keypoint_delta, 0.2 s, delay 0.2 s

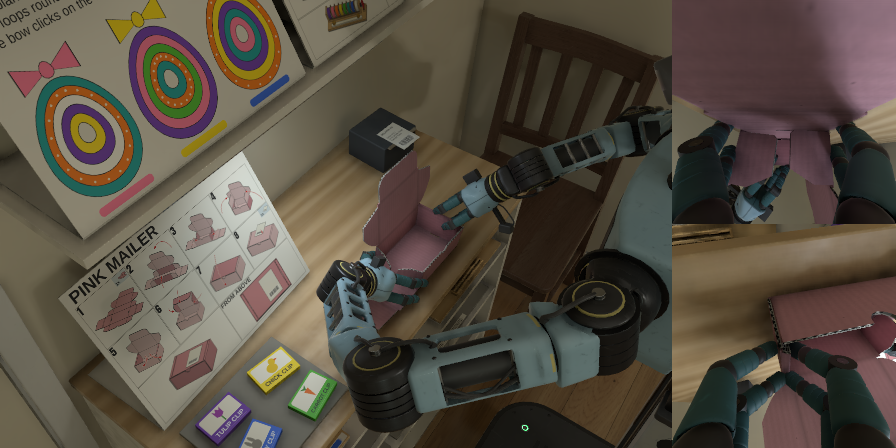R 220 1006 960, -62 76 19, -58 -29 -76, 5, tips 18 -12 129, 19 9 129, -19 7 128, -19 -5 127. L 106 1037 826, 46 65 60, -79 0 61, 103, tips 19 60 132, 19 -59 133, -19 -62 132, -19 59 132. Base. Camera 1066, 0 73 68, 100 1 0

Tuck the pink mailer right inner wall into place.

R500501500497499495502501503t501507497i500489495m500492497r500505498 L499504496512496495489496512t500490502i500516503m500519504r500484503 B500500500
